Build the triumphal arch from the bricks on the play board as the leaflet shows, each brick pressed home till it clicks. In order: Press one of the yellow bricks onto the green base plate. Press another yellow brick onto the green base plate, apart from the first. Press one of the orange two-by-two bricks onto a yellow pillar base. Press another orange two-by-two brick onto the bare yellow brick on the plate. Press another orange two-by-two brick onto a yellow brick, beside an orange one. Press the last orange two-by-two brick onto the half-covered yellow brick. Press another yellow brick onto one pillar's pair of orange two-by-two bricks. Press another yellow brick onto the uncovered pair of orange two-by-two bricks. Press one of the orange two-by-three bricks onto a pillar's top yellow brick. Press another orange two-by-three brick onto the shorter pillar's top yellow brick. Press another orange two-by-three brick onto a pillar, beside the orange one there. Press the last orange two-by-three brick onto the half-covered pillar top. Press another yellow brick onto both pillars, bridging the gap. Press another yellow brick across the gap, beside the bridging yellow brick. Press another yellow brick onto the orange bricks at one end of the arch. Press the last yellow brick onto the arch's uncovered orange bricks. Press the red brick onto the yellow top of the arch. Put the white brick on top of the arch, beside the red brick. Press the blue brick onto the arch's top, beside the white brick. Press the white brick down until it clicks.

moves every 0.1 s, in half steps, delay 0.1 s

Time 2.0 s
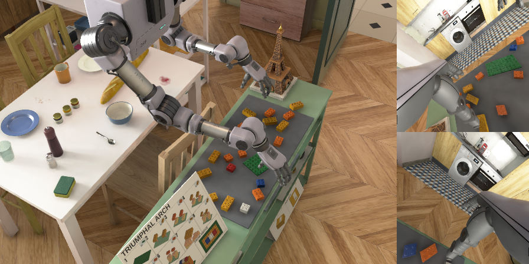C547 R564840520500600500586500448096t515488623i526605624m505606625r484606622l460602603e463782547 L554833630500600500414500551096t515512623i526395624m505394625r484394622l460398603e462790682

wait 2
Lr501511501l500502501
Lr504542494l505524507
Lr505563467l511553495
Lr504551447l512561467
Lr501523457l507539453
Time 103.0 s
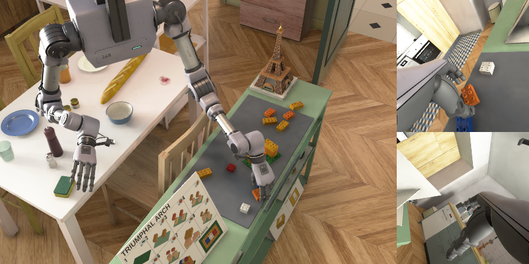C547 R394814487482571432533439428096t515488623i526605624m505606625r484606622l460602603e336814593 L553880526500600500462500593064t515493624i524414626m505414626r489460566l473462559e495810609

hold
hold
L501506502t500496500i500502500m500504500
L502514503500502500500t500495500i500504500m500505500
L502518503t500495500m500505500
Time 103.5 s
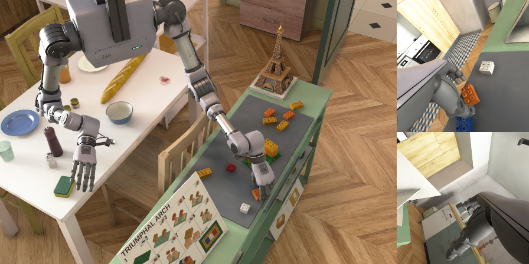C547 R394814487482571432533439428096t515488623i526605624m505606625r484606622l460602603e336814593 L553881527500600500462500593063t515492624i524414626m505415626r489460566l473462559e495810609

L501516502t500495500i500504500m500505500
L500512500t500496500i500504500m500505500
L500508500t500496500i500504500m500506500
L500504500t500496500i500505500m500506500
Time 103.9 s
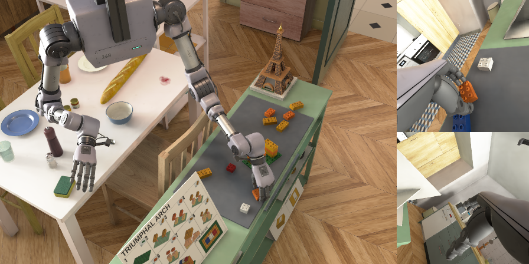C547 R394814487482571432533439428096t515488623i526605624m505606625r484606622l460602603e336814593 L553884527500600500463500593051t515486624i524419626m505421626r489460566l473462559e496810608

Lt500496500i499505500m500506500
Lt500501500i499506499m500500499
Li499506499
L500498500t501491499i500504499m500506498
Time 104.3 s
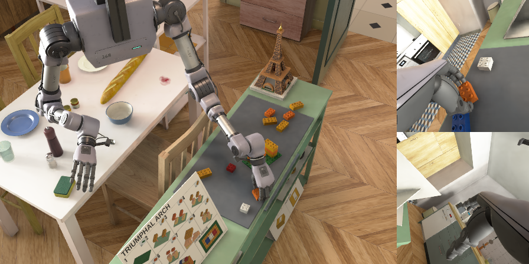C547 R394814487482571432533439428096t515488623i526605624m505606625r484606622l460602603e336814593 L553884527500600500463500593045t515485624i523424626m505425626r489460566l473462559e496810608

L500494500t503472494i499511498m500514496r500500497l500500498
L502480506500494500500t504457486i499518495m500521493
L505466514500488500500t505454483i498522494m500522492r500500497l500500497
L506462523500478500500i498523494m500523492r500500497
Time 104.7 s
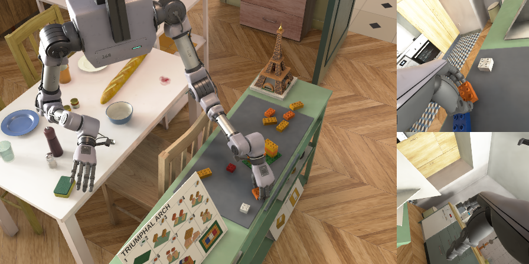C547 R394814487482571432533439428096t515488623i526605624m505606625r484606622l460602603e336814593 L553882527500600500462500592042t515483624i523426625m505426625r489460564l473462558e495810609

L510464527500472500500r500500497l500500498
L512466533500466500500r500500497l500500498
L514470537500462500500r500500497l500500498
L515474538500460500500
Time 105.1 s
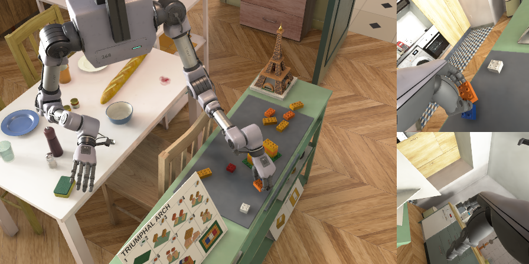C547 R394814487482571432533439428096t515488623i526605624m505606625r484606622l460602603e336814593 L555875533500600500445500583041t514482624i523426625m505426625r489460560l473462555e493813616

L514476537500460500500r500499497l500499498
L514476537500460500500
L512478538500462500500
L513480540500462500500m500524491r500499499l500499498
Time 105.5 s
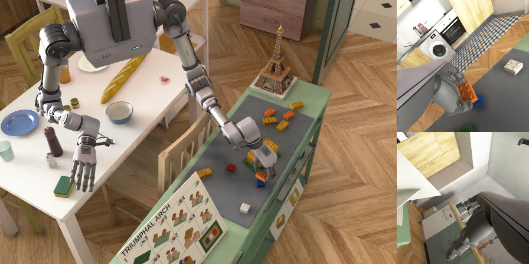C547 R394814487482571432533439428096t515488623i526605624m505606625r484606622l460602603e336814593 L558869541500600500423500564041t514482624i523426625m505426625r488459557l473462553e491815622

L513480540500460500500
L514480537500460500500
L514480537502460499500
L514482537503462500500
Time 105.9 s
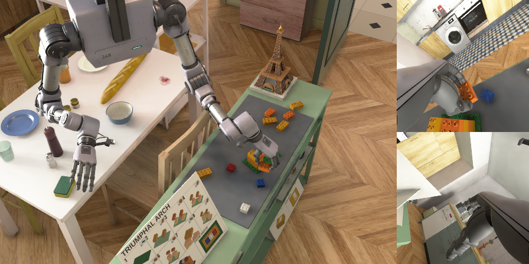C547 R394814487482571432533439428096t515488623i526605624m505606625r484606622l460602603e336814593 L561865549500600499408501539041t514482624i523426625m505426625r488458556l472461551e490816626

L514482537501462502500
L515484538500462500500
L513488540502462499500
L512492538500462500500
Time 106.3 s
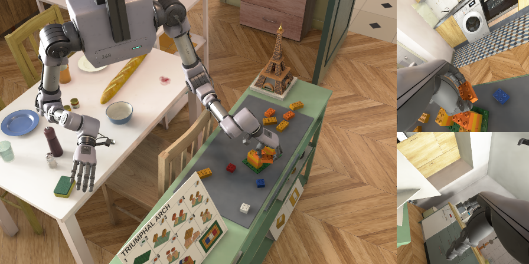C547 R394814487482571432533439428096t515488623i526605624m505606625r484606622l460602603e336814593 L564861558500600499401500511041t514482624i523426625m505426625r488458556l472461551e491815627

L514492537500460500500
L514496537503460500500
L514500537503460500500
L514504537500462500500
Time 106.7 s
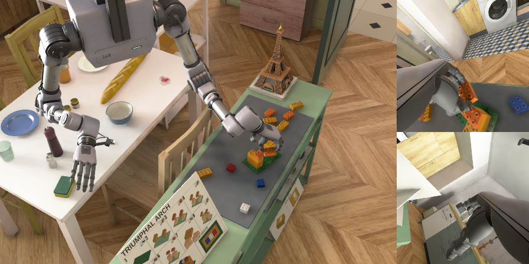C547 R394814487482571432533439428096t515488623i526605624m505606625r484606622l460602603e336814593 L567859566500600500402500481041t514482624i523426625m505426625r488458556l472461551e493815628

L513508540500460500500
L513512540500460500500
L514514537500462500500
L513516535501466502500
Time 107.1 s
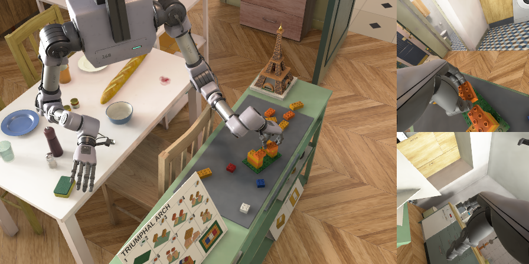C547 R394814487482571432533439428096t515488623i526605624m505606625r484606622l460602603e336814593 L570861574500600499411500454041t514482624i523426625m505426625r488458556l472461551e496814628

L511516529503470500500
L508516521502478499500
L505514514500486500500
L501512509500492500500
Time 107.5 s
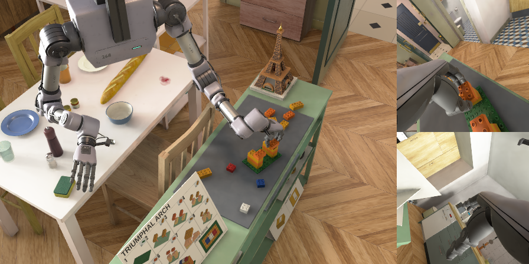C547 R394814487482571432533439428096t515488623i526605624m505606625r484606622l460602603e336814593 L572864580500600500423500436041t514482624i523426625m505426625r488458556l472461551e499813627

L501508502
hold
hold
hold
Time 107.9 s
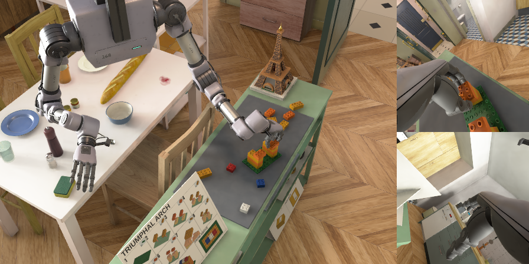C547 R394814487482571432533439428096t515488623i526605624m505606625r484606622l460602603e336814593 L572866581500600500426500433041t514482624i523426625m505426625r488458556l472461551e499813626

L500504503500504503500
L498508504498506504500
L498508504
L497506502
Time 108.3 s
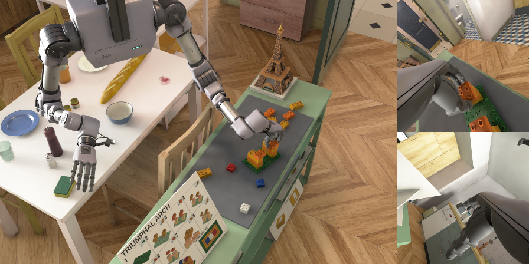C547 R394814487482571432533439428096t515488623i526605624m505606625r484606622l460602603e336814593 L572867582499600499424499435041t514482624i523426625m505426625r488458556l472461551e499813627

L497504502
hold
L496504498
L497502495
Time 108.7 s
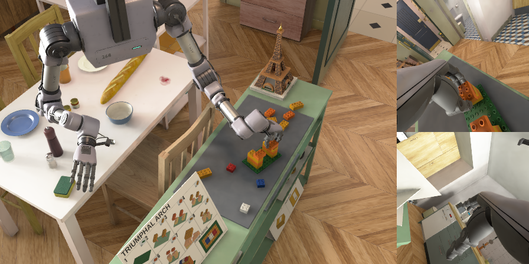C547 R394814487482571432533439428096t515488623i526605624m505606625r484606622l460602603e336814593 L572868582499600499424499435041t514482624i523426625m505426625r488458556l472461551e499813628

L499502496
L503502498
L503502500
L502502503
